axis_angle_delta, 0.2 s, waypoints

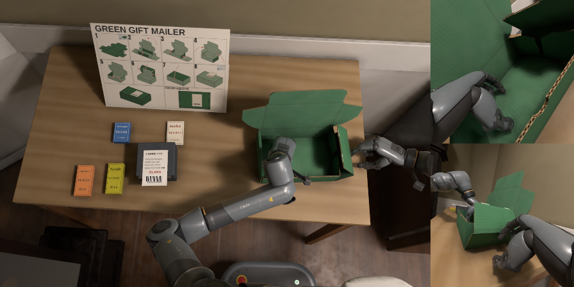R 516 -220 41, -5 69 -73, 62 59 51, 21, tips 16 20 123, 26 72 125, 6 44 75, -13 40 66. L 520 10 18, 0 -1 -100, -96 29 -1, 37, tips 15 -9 123, 27 -81 124, 6 -44 73, -13 -40 65. Base. Camera 124 204 1213, 35 2 -94, 3 -100 -2

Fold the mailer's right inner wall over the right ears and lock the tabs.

right position: 0.6 0.6 0.4; rotation: 0.18 -0.69 0.70 9.3; thumb: 0.0 0.0 0.0; index: 0.0 0.1 0.1; middle: 0.0 0.0 0.0; ring: 0.0 0.0 0.0
left position: -0.1 0.3 -1.5; rotation: 0.06 -0.94 0.33 0.8; gripper: 3.4; thumb: 0.2 -0.3 0.1; index: -0.1 0.0 0.0; middle: 0.0 0.0 0.0; ring: 0.0 0.0 -0.1
base: 0.0 0.0 0.0
